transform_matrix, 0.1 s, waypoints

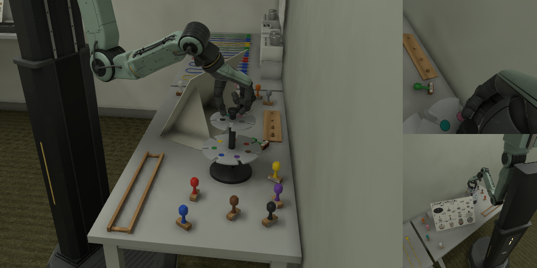R 522 99 227, 0 0 -100, 64 77 0, 34, tips 20 29 149, 31 83 150, 9 83 149, -13 49 80. Base. Camera 1007 -879 728, -46 75 -47, 86 52 0
matrix: -0.767 0.642 0.003 0.522 0.642 0.767 -0.004 0.099 -0.005 -0.001 -1.000 0.227; gripper: 0.034; thumb: 0.020 0.029 0.149; index: 0.031 0.083 0.150; middle: 0.009 0.083 0.149; ring: -0.013 0.049 0.080
base: 0.000 0.000 0.000

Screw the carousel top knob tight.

matrix: -0.946 0.324 -0.008 0.522 0.324 0.946 -0.002 0.099 0.007 -0.005 -1.000 0.227; thumb: 0.020 0.030 0.149; index: 0.032 0.083 0.150
